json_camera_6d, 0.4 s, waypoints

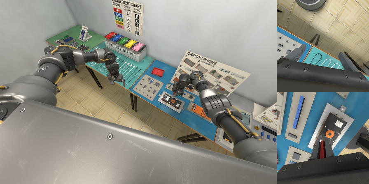R 324 23 850, 0 51 86, 10 86 -51, 16. L -179 -68 822, 0 51 86, -97 -22 13, 110. Base. Camera 841, 0 -51 -86
{"right": {"position": [0.324, 0.023, 0.850], "rotation": [0.995, -0.082, 0.052, 0.097, 0.856, -0.509], "gripper": 0.016}, "left": {"position": [-0.179, -0.068, 0.822], "rotation": [-0.257, 0.829, -0.496, -0.966, -0.221, 0.132], "gripper": 0.110}, "base": [0.000, 0.000, 0.000]}

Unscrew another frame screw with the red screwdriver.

{"right": {"position": [0.316, 0.031, 0.845], "rotation": [0.709, 0.606, -0.361, -0.705, 0.611, -0.360], "gripper": 0.000}, "left": {"position": [-0.179, -0.067, 0.822], "rotation": [-0.258, 0.829, -0.496, -0.966, -0.221, 0.132], "gripper": 0.110}, "base": [0.000, 0.000, 0.000]}
